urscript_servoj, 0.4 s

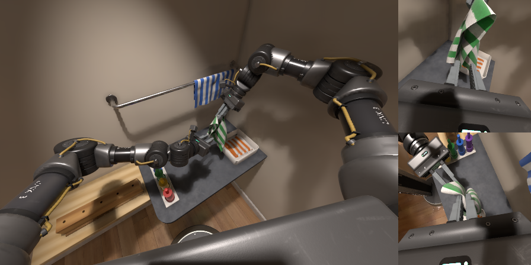R joints 95 38 -92 83 -70 30 40, 575 -203 346, -10 54 -84, 98 18 0, 8. L joints 67 12 -102 105 1 -47 78, 520 -143 257, 57 -71 -42, -78 -63 0, 22. Torso joints 878. Base. Head -11 49. Camera 127 -15 772, 65 -13 -75, -20 -98 0
servoj([1.6504, 0.6704, -1.6135, 1.4450, -1.2251, 0.5259, 0.6946]) # right
rq_move(238) # right
servoj([1.1664, 0.2053, -1.7856, 1.8245, 0.0253, -0.8127, 1.3543]) # left
rq_move(203) # left
set_torso([0.878])
set_base([0.000, 0.000, 0.0000])
set_head([-0.1993, 0.8512])

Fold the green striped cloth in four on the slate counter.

servoj([1.6504, 0.6707, -1.6130, 1.4461, -1.2248, 0.5251, 0.6958]) # right
rq_move(245) # right
servoj([1.1544, 0.1647, -1.7775, 1.7379, 0.0196, -0.7679, 1.3534]) # left
set_base([0.000, 0.000, 0.0004])
